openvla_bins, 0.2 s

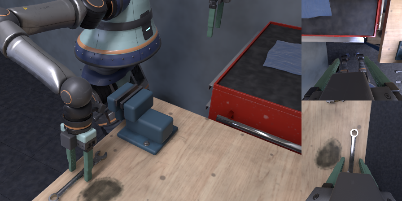R -181 181 728, -8 88 47, -83 -33 46, 45. L 220 -250 985, 0 80 60, -47 53 -71, 80. Camera 597, 0 -80 -60

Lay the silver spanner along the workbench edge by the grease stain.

128 112 117 128 128 128 254 128 128 128 128 128 128 255
